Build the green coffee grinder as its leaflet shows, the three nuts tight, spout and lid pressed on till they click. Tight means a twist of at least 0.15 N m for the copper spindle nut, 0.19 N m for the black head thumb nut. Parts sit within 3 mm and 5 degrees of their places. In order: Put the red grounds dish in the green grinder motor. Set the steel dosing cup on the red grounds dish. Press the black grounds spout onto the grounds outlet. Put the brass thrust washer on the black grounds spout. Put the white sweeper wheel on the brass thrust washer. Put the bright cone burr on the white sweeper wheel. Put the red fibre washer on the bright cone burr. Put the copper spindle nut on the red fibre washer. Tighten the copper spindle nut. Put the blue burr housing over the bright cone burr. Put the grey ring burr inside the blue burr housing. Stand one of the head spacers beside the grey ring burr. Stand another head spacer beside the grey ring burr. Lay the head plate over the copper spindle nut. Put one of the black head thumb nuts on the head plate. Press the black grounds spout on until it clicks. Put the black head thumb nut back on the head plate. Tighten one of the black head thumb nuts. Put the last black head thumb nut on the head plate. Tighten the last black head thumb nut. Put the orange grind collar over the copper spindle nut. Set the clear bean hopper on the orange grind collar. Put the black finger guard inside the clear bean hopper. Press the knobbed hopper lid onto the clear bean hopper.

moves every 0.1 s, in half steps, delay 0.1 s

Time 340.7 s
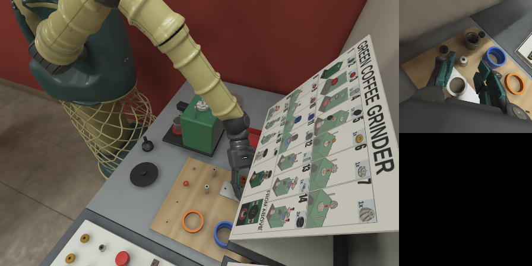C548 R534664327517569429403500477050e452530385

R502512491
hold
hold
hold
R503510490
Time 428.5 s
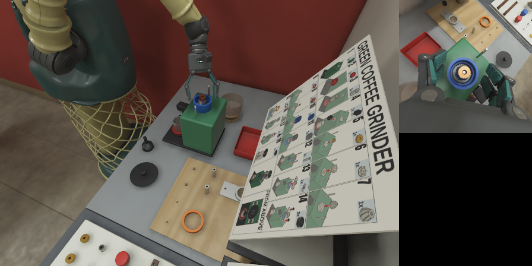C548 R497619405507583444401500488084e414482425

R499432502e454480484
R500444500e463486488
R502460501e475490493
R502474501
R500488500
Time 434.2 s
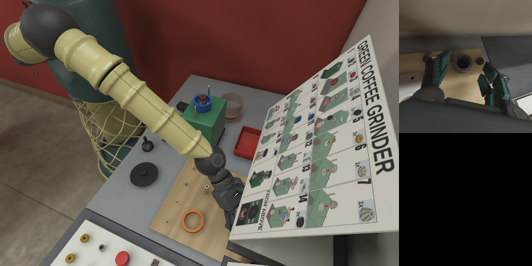C548 R532663301550569447427500431071e415553371

R508508493498498499500
hold
hold
R500498500
hold
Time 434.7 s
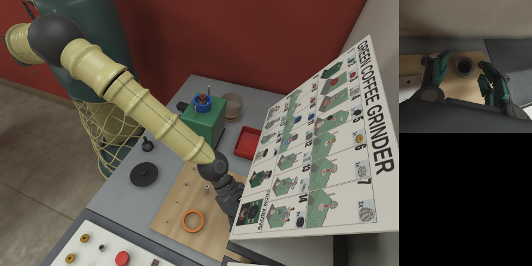C548 R534664300551568448428500430071e415555371

R504504495
R511514486
R516520480
R516520480
R513516484
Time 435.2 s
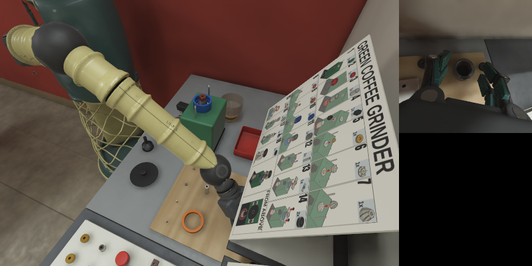C548 R536668297551568448428500430071e416562369

R512514489
R509512492
R504506495
hold
hold
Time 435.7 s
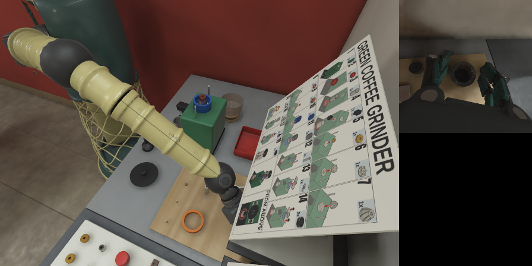C548 R538671294551568448428500430071e416567367

R500498500500500500474
hold
R500500500
hold
hold
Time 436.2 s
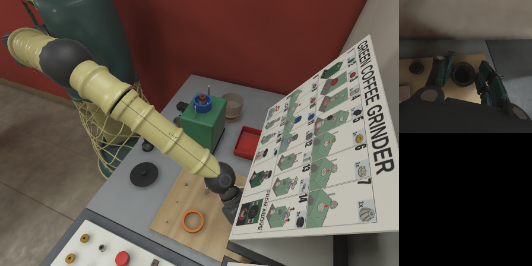C548 R539670294551568448428500430056e416567367

hold
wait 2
R500484500
R499470502
R495464509500502500500e490470502
R485468522500508500500e497458513
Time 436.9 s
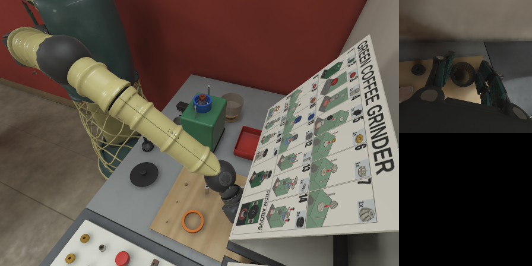C548 R538666295551568447428500431056e415563368

R472470544500514500500
R457470566500522500500e507420546
R449462577499524502500e491422534
R451456581502524501500e473430514
R459446580502520501500e473430517
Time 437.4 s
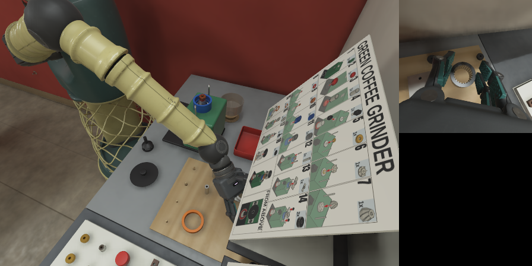C548 R527657312540568439416500445056e414544376

R466438581500518500500e482428535
R471432581500516500500
R471432581502514501500e485432544
R472434577502514501500e471446517
R470434576500514500500e469450513
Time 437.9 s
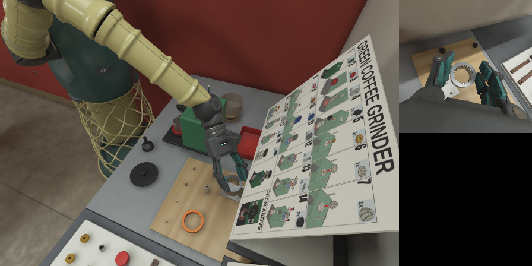C548 R519640333531568434409500458056e408525386

R472434577500514500500e477446532
R472430580500514500500e481444546
R471432581502516501500e481446549
R470432579502516501500e481448549
R470432579500514500500e480450551
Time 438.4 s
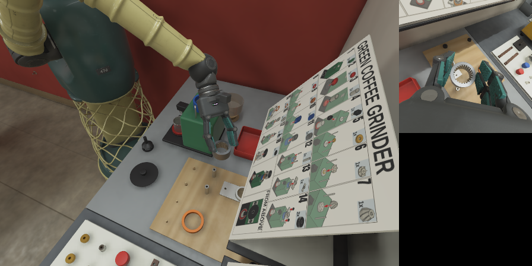C548 R511622354522568430405500470056e402510397

R472434580500514500500e480452551
R472438583500516500500e483458553
R472442586502516501500e486462556
R475452592502512501500e485474532
R478460598500508500500e485484509
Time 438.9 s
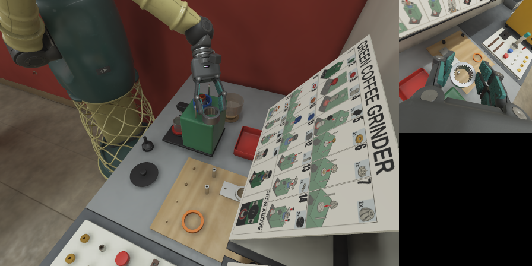C548 R503606377513568428402500482056e396499410

R481474600500506500500e495486522
R486484601e503494518
R485502598500504500500e512510497
R483520582500504500500e523530472
R487540548502504501500e527532473
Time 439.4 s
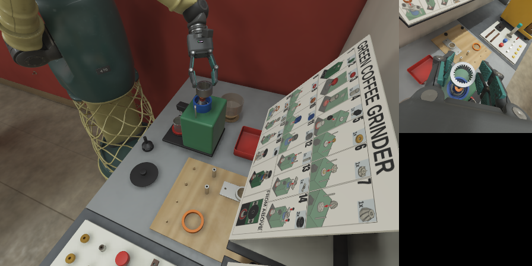C548 R498604403511568427401501486056e397499410

R491552524e527526488
R496544512e521518499
R496528505e514512501
R497512500e507506501
R499504502500500500500e503502500
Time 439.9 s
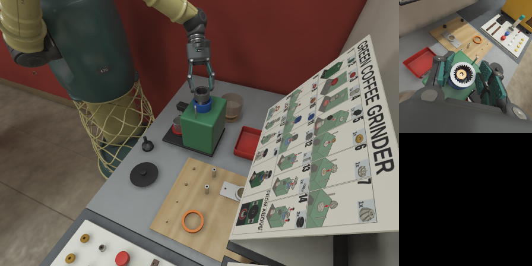C548 R497614406509568428401500488056e402504408

hold
hold
hold
hold
hold
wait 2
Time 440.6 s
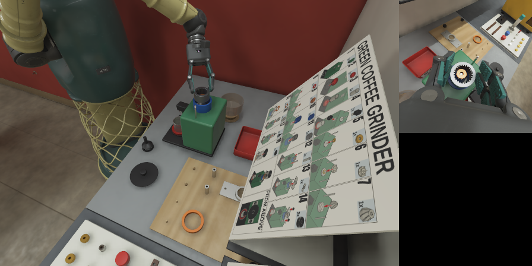C548 R497614406509568427401500488056e402504408

hold
R501500498e503508493
R503504497497500500500e507514482
R501506496e506518477
R501506498e504518475
R500504500e504512483
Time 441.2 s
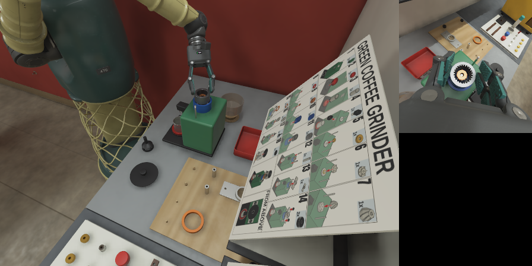C548 R498615405509567427401500487056e404508404

R499504502
R499504502
R499504502
R500506500
R500508500
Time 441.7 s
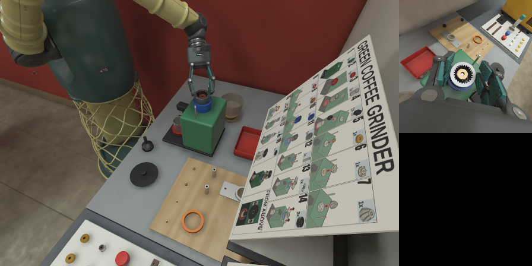C548 R498617405509567427401500488056e405509403

R500508500
R499508502
R499508502
R499506502
R500504500
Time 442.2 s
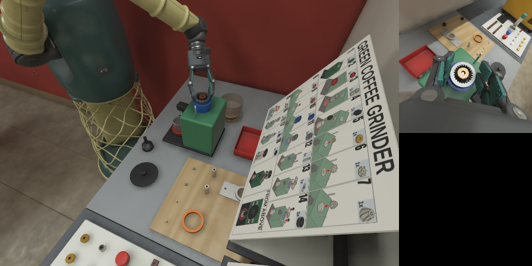C548 R497620405509567427401500488056e406509403

R500504500
R499504502
R499506502
R500498500
hold
hold
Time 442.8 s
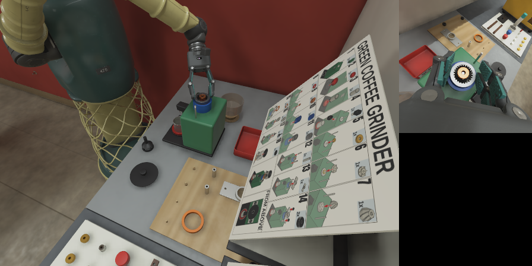C548 R498620405509567427401500488056e406509404

hold
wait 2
R499500502500500500515
R499500502500500500513
hold
hold
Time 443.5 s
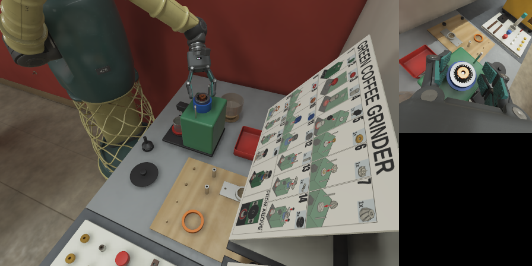C548 R497620405509567427401500488069e406509404

hold
hold
R501486506
R501472508
R506466492506496502500
R514468470512490504500e471500453
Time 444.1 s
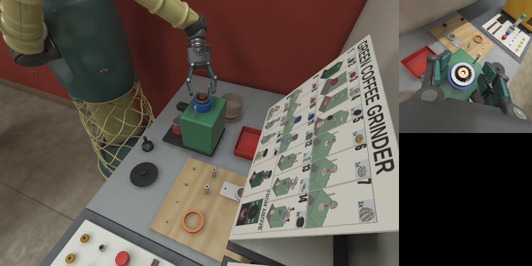C548 R498615406510569428401500486069e403507403

R519476444518486509500e464514427
R523484426522482510500e461524415
R525494418524480512500e461536408
R524504412524480512460e465546406
R522520415524480512460e472556411
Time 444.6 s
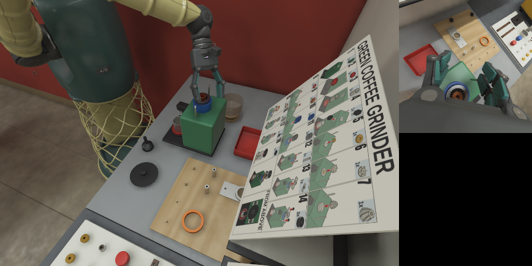C548 R504612386512583445405494470067e394515381

R518534423524480512461e478562418
R513554436527480511500e486570425
R510570446525480510500e492578430
R508586452524480512500e497586436
R504592457524478512500e501590442
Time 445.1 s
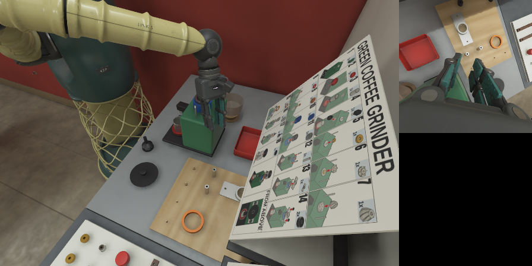C548 R508628369510595469413493451028e391536361

R501594460524478512500e501592447
R500594462524480512500e503594454
R497592462524482512500e501592460
R498586465522482510500e505588468
R497568475518486507500
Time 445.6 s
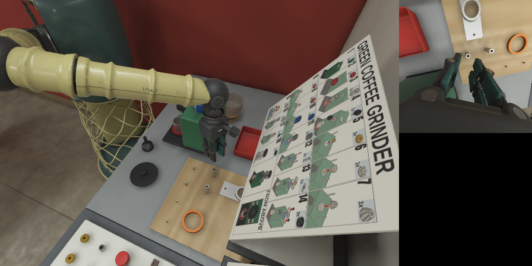C548 R508653358503600493425498434028e392561349

R498550486512490504500
R499534494506494502500
R501524498503498503500
R500512497
hold
